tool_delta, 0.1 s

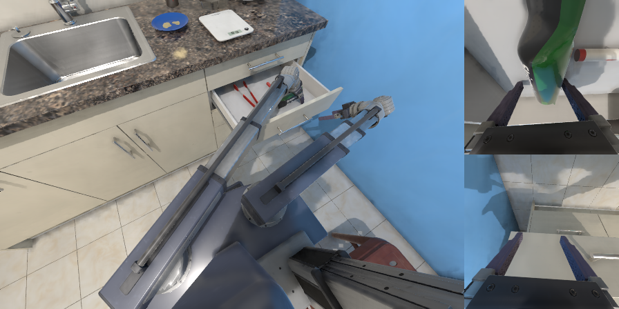R 497 636 554, -26 81 52, -90 0 -44, 80. L 357 637 687, 48 82 33, -57 0 82, 80. Camera 654, 0 89 46, 100 0 0

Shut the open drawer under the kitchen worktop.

R491499487 L491499487
